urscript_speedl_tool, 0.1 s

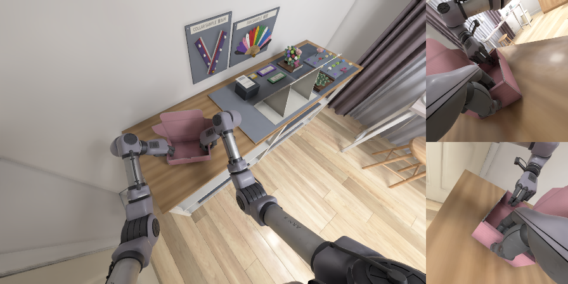R -23 676 340, 0 100 -3, -98 0 -21, 3, tips 14 37 124, 21 56 123, 5 55 123, -12 43 56, -28 40 51. L -232 677 303, 13 98 15, -95 17 -25, 3, tips 12 -41 123, 21 -58 124, 5 -60 126, -12 -42 53, -28 -40 51. Base. Camera 1491, 0 87 49, 100 0 0

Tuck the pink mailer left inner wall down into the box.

speedl(in_tool([0.000, 0.000, 0.000, 0.00, 0.00, 0.00]), a=5) # right
rq_move(254) # right
set_thumb([0.000, 0.000, 0.000]) # right
set_index([0.000, 0.000, 0.000]) # right
set_middle([0.000, 0.000, 0.000]) # right
set_ring([0.000, 0.000, 0.000]) # right
set_little([0.000, 0.000, 0.000]) # right
speedl(in_tool([-0.004, -0.004, 0.003, -0.31, 0.37, -0.01]), a=5) # left
rq_move(255) # left
set_thumb([0.000, 0.000, 0.000]) # left
set_index([0.000, 0.000, 0.000]) # left
set_middle([0.000, 0.000, 0.000]) # left
set_ring([0.000, 0.000, 0.000]) # left
set_little([0.000, 0.000, 0.000]) # left
set_base([0.000, 0.000, 0.00])
